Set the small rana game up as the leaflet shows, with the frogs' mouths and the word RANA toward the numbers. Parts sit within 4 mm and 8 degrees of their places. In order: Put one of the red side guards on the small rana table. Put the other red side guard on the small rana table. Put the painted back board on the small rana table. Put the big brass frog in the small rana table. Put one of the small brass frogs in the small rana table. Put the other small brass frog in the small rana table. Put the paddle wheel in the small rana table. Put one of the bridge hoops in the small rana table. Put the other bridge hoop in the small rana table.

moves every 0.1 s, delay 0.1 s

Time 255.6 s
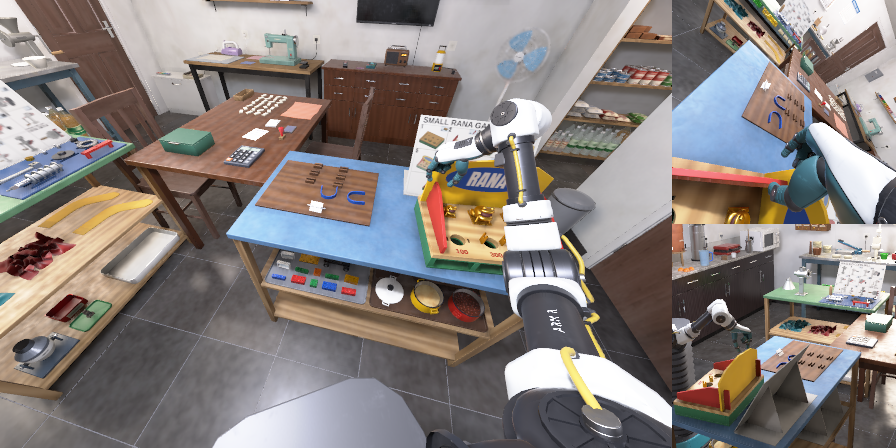C545 R571593393507599515414498551025t515519624i515575626m506543574r490540566l479539559e581586309 E483541

R452513525499520505500
R455513523499520504500
R456513522499521504500
R455513521499521503500
R454513519499521503500
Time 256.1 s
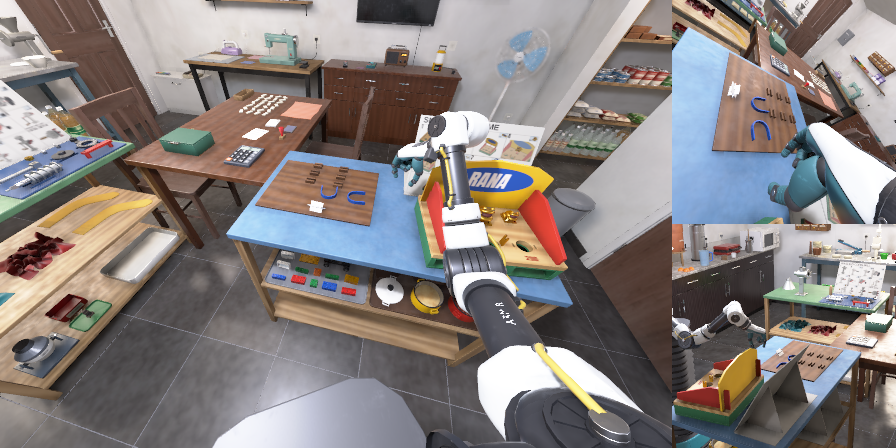C545 R549600405502599510436494576025t515519624i515575626m506543574r490540566l479539559e559593315 E483541

R452513516500520504500
R450512514500520505500
R449513510499520505500
R448512508499520506500
R449513505499520506500
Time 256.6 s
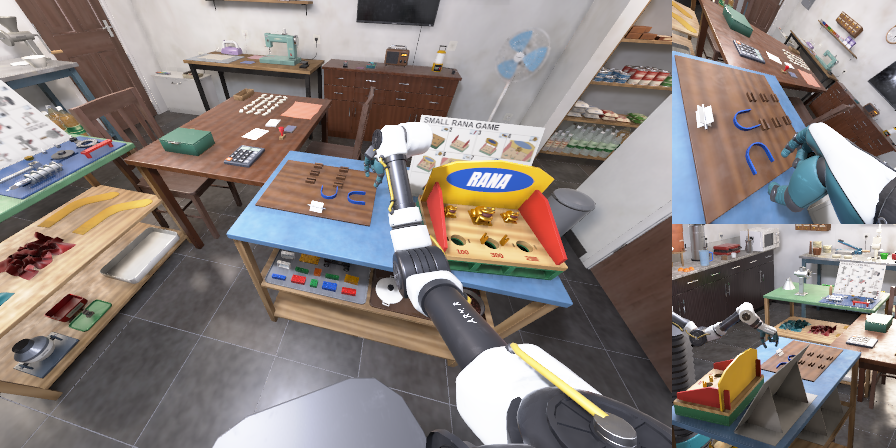C545 R525607413497600507465492593025t515519624i515575626m506543574r490540566l479539559e535597316 E483541

R452512503499519507500
R457512501499519507500
R462512499499519507500
R465513497498519507500
R467513495497519507500
